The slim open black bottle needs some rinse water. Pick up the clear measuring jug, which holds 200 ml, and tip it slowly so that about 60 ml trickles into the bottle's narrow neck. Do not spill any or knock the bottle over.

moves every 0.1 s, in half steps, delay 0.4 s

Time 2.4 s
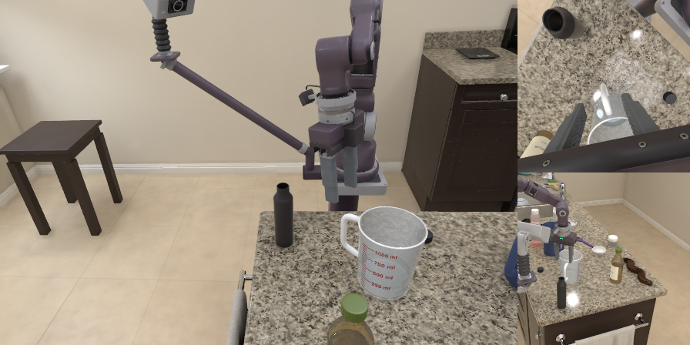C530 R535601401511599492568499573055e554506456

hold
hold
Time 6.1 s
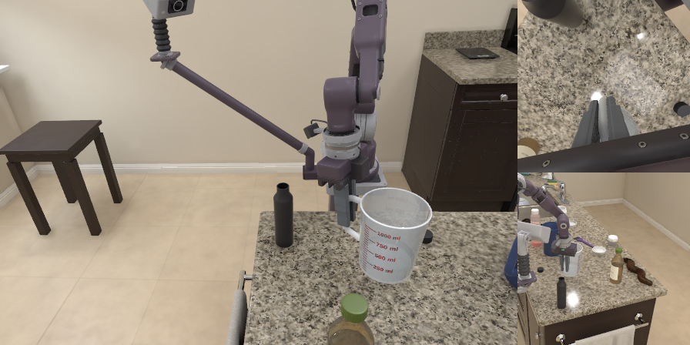C530 R538615398510599491565500576012e552508445

hold
R498490501
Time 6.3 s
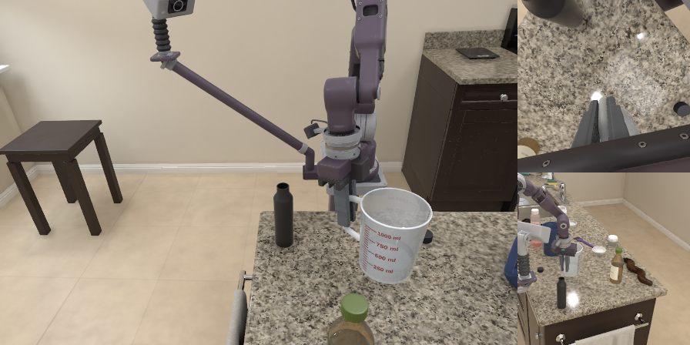C530 R538615398510599491565500576012e552508445

R497478502
R492464506
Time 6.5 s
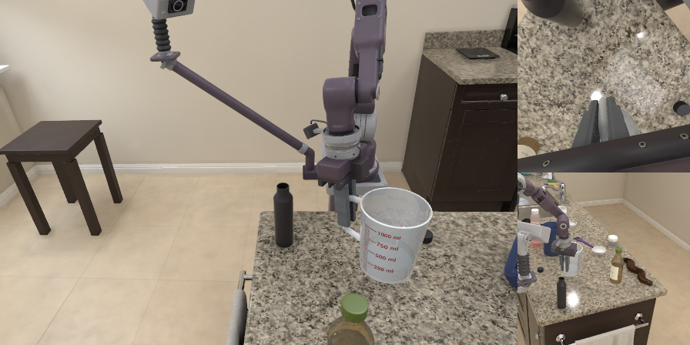C530 R538615398510599491565500576012e552508445

R487454510
R480440516
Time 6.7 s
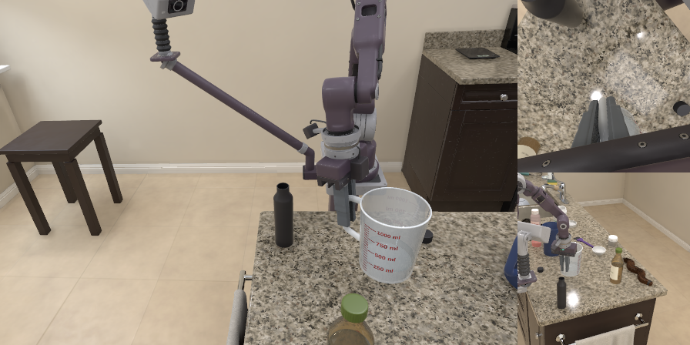C530 R538615398510599491565500576012e552508445

R470428521
R458418530
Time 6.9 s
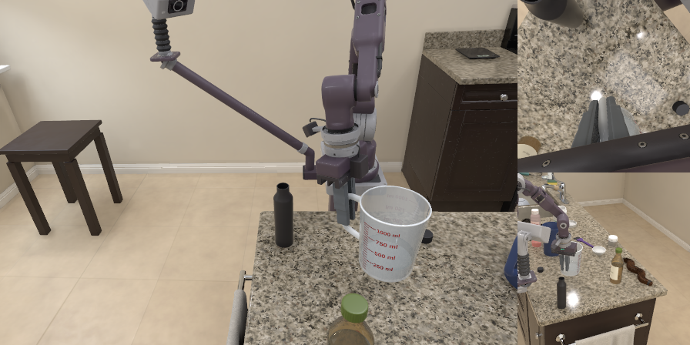C530 R538613398510599491565500576012e552508447

R447414536
R441414544504502505500
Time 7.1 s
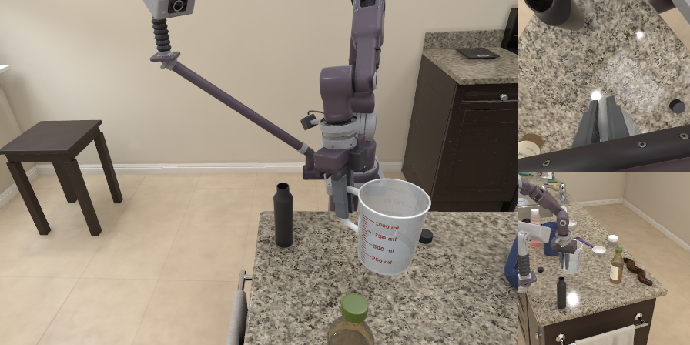C530 R537609399511599491565500576012e553507450

R436414545509502511500
R431416549515500519500
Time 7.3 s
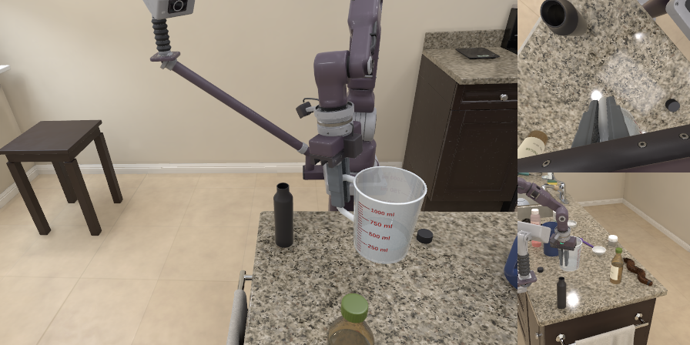C530 R534603401511599491564500576012e554506454

R428418551520500522500
R427422552524500527500
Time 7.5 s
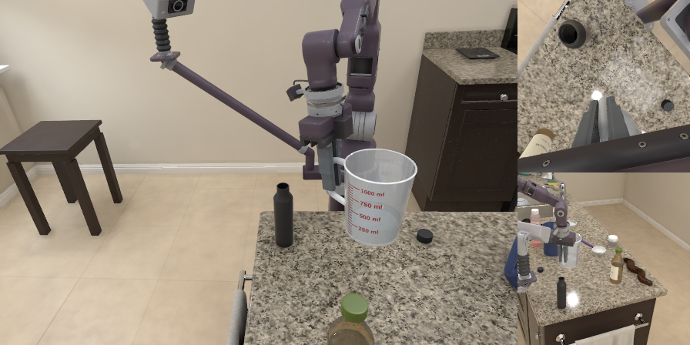C530 R529595405511599491564500577012e554506459

R427426552525502529500
R428432551525502531500
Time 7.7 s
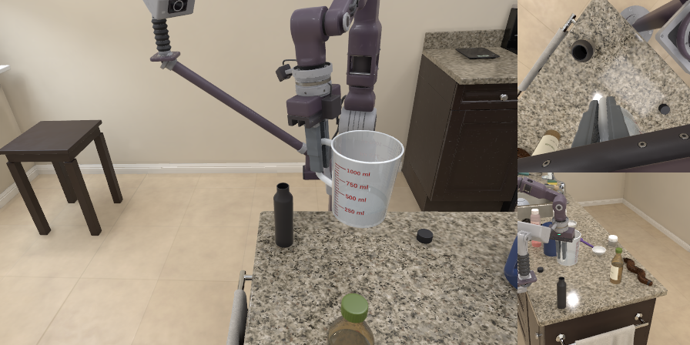C530 R523586409508599493565500576012e555506461

R431440549525500531500
R433448545526500530500
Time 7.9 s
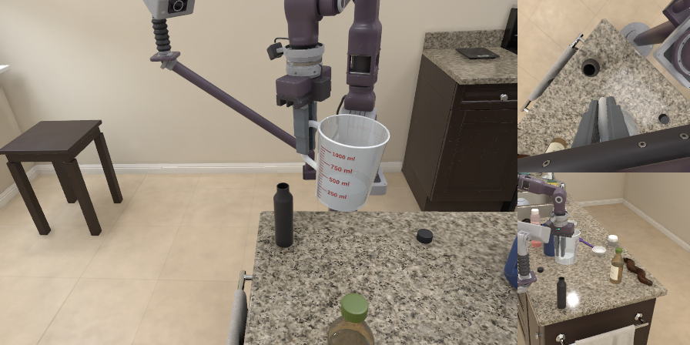C530 R517579414501600499564500577012e555506462

R435456543526500530500
R436464542526500530500
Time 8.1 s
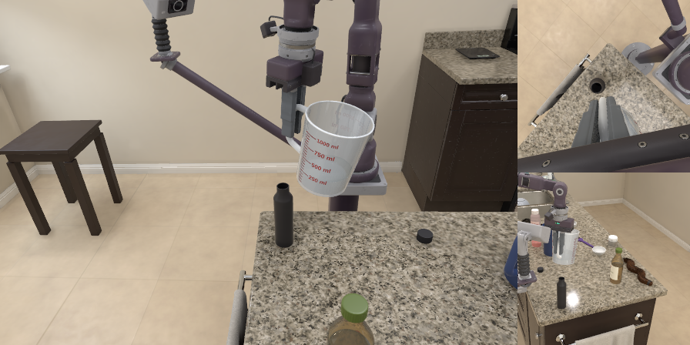C530 R510571419491599508564500576012e555506462

R441472541526500530500
R442482540525500529500
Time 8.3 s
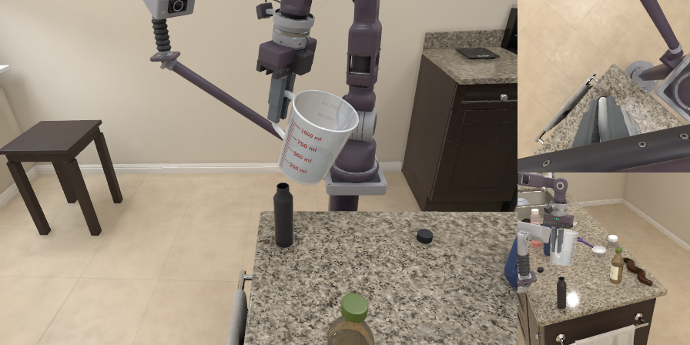C530 R503565424481597516565500576012e555506462

R444494536524498527500
R447508534521498524500
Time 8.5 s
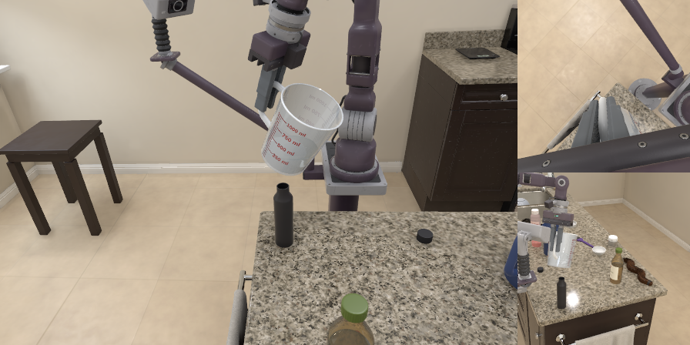C530 R496560429469591527565500576012e555506460

R454522529520498522500
R464538523517500522500
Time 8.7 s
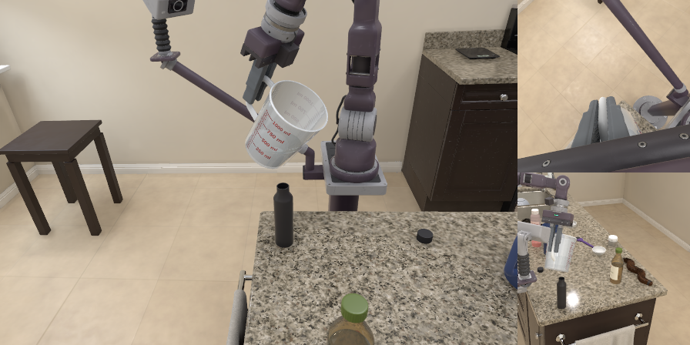C530 R491558432462587533565500576012e554506460

R475550517518498519500
R488556507514498515500
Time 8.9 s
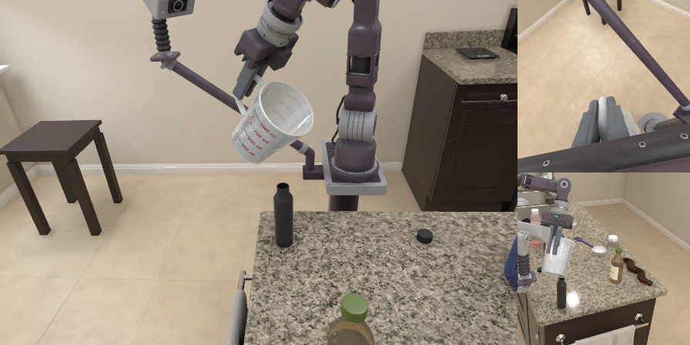C530 R486557436454580539565500576012e554506460

R497552500509498508500
R503540495507500505500
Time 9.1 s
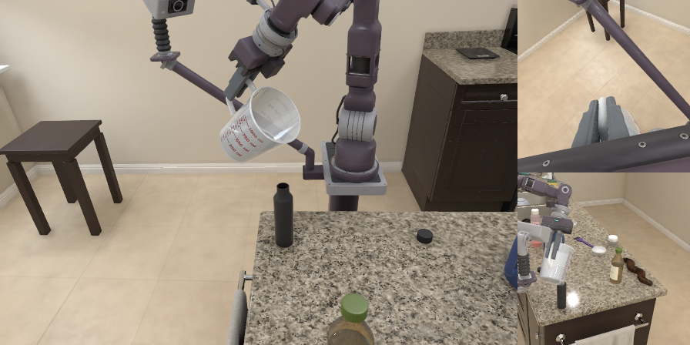C530 R481559439448573545565500576012e554506459

R505530496
R503516498
